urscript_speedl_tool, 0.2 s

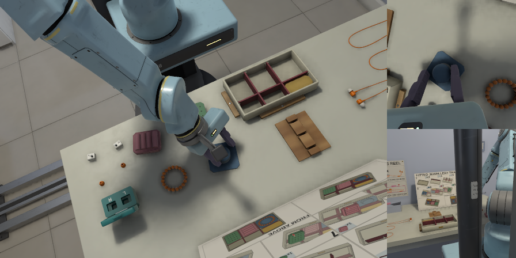R -31 612 227, 44 84 -33, -60 0 -80, 45. Base. Camera 1419, -12 89 44, 99 13 0

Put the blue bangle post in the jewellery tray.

speedl(in_tool([-0.005, -0.007, 0.000, 0.00, 0.00, 0.00]), a=5)
rq_move(96)
set_base([0.000, 0.000, 0.00])
